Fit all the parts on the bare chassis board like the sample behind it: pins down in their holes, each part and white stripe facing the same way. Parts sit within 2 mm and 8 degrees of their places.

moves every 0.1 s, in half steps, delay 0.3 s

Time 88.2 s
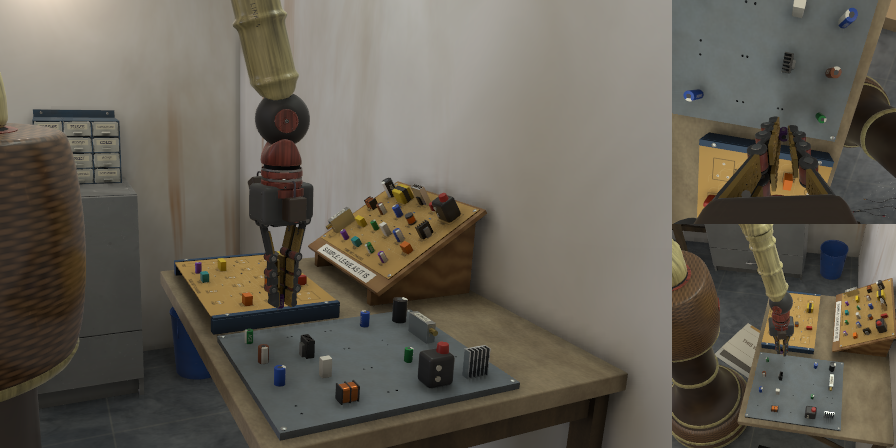C513 R480584490501600500431500428011e444417482

R430506547502410501500
R432514544502414501500
R445520536500430500500
R461524527500450500500
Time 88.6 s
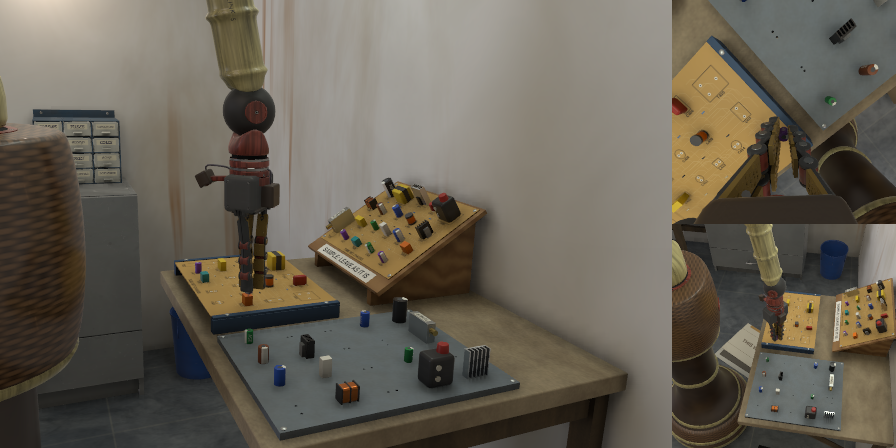C513 R465584501500600499491499400011e438415491

R478516514502472501500
R492508504
hold
hold
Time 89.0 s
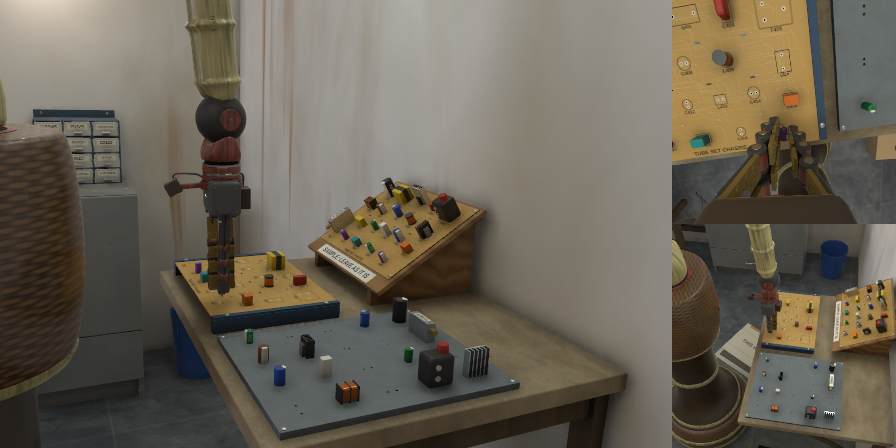C513 R455589508501600499537499407011e436419498

hold
hold
R498498499
R498500499500498500500
